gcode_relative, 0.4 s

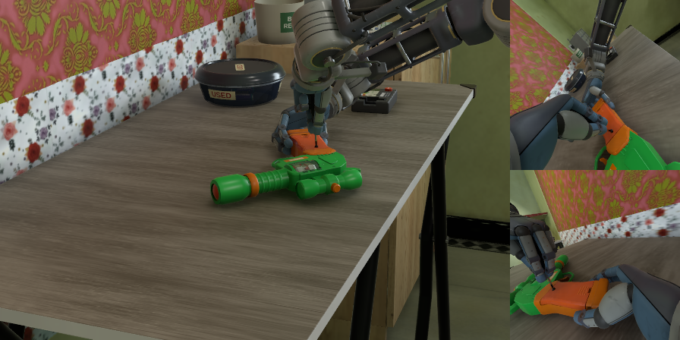R 860 -171 22, -26 85 -45, 96 29 0, 42, tips 12 10 105, 20 64 105, 4 65 105, -9 36 47. L 830 -105 73, 0 -17 -99, -33 93 -16, 0, tips 12 -37 105, 20 -42 105, 5 -41 104, -8 -37 47. Camera 664 1171 446, 19 -93 -33, -98 -20 -2

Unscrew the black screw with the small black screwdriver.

T1 G91 G1 X0.0 Y0.0 Z0.0 A0.0 B0.0 C0.0 S26.9
T1 M100 (thumb) -0.7 1.1 -0.1
T1 M100 (middle) 0.3 0.1 1.0
T2 G91 G1 X-1.6 Y-1.3 Z-0.5 A0.2 B-0.4 C22.6 S0.0
